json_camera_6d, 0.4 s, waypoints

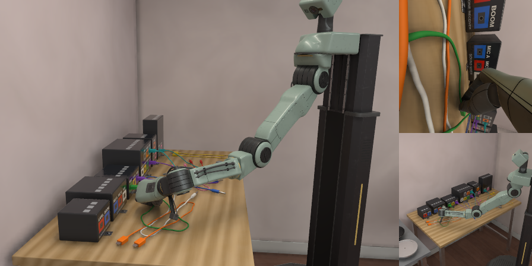R -168 257 1250, 7 44 90, -99 -8 12, 0, tips 20 48 150, 22 65 151, 8 53 90, -13 48 79. Base. Camera 525, 1 -98 -20
{"arm": {"position": [-0.168, 0.257, 1.250], "rotation": [-0.120, 0.895, -0.430, -0.990, -0.077, 0.116], "gripper": 0.000, "thumb": [0.020, 0.048, 0.150], "index": [0.022, 0.065, 0.151], "middle": [0.008, 0.053, 0.090], "ring": [-0.013, 0.048, 0.079]}, "base": [0.000, 0.000, 0.000]}

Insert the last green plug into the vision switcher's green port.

{"arm": {"position": [-0.179, 0.263, 1.219], "rotation": [-0.050, 0.895, -0.442, -0.998, -0.057, -0.003], "gripper": 0.000, "thumb": [0.020, 0.057, 0.147], "index": [0.023, 0.056, 0.149], "middle": [0.008, 0.052, 0.084], "ring": [-0.013, 0.048, 0.075]}, "base": [0.000, 0.000, 0.000]}
